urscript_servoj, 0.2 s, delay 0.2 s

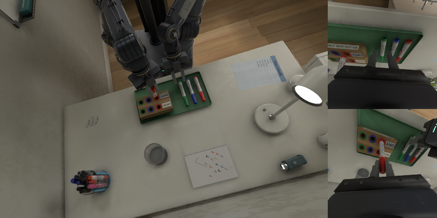R joints -68 44 -48 68 16 80 -15, 459 78 159, 13 11 -99, -64 77 0, 16. L joints 20 -4 48 128 -42 52 66, 361 173 65, 41 12 -91, -29 96 0, 29. Torso joints 277. Base. Camera 776 246 774, -35 -18 -92, -6 98 -17
servoj([-1.1902, 0.7638, -0.8440, 1.1828, 0.2785, 1.3967, -0.2628]) # right
rq_move(218) # right
servoj([0.3522, -0.0691, 0.8339, 2.2273, -0.7252, 0.9099, 1.1470]) # left
rq_move(187) # left
set_torso([0.277])
set_base([0.000, 0.000, 0.0000])

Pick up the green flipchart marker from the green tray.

servoj([-1.1768, 0.7793, -0.8370, 1.1685, 0.2827, 1.4094, -0.2623]) # right
rq_move(255) # right
servoj([0.3550, -0.0551, 0.8340, 2.2344, -0.7451, 0.8997, 1.1637]) # left
set_base([0.000, 0.000, 0.0001])
